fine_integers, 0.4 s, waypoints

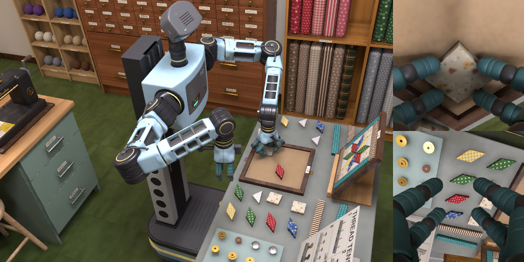R 350 -337 262, 0 0 -100, -27 96 0, 30, tips 19 -23 131, 19 23 131, -19 23 131, -19 -23 131. L 394 55 10, 0 0 -100, -71 -70 0, 30, tips 19 23 109, 19 -23 109, -19 -22 109, -19 22 109. Base. Camera 704 -1212 1250, -35 68 -64, 92 38 -10
35019,-33666,26195,-4206,31126,54,2969,1858,-2329,13148,1857,2261,13099,-1857,2261,13099,-1857,-2290,13099,39407,5460,1015,-28962,12094,43,3026,1855,2310,10898,1857,-2336,10928,-1857,-2225,10919,-1857,2212,10896,0,0,0

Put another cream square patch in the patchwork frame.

35023,-33665,26196,-4208,31127,48,3014,1858,-2351,13153,1857,2298,13107,-1857,2298,13107,-1857,-2326,13107,39404,5432,1437,-28962,12091,35,3571,1855,2604,11016,1857,-2611,11041,-1857,-2500,11028,-1857,2498,11011,-13,-8,0
